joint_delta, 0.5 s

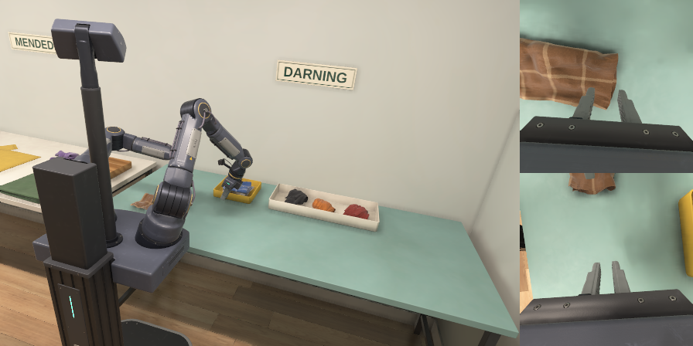R joints -26 46 -60 102 -131 -61 41, 458 -245 141, 3 38 -93, 100 -6 0, 18. L joints 10 77 60 93 -82 80 75, 450 -20 80, 0 0 -100, -6 -100 -1, 37. Torso joints 559. Base. Camera -830 -722 861, 89 22 -40, 27 -96 8

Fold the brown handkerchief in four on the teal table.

L504521473505478473500500 B500500500
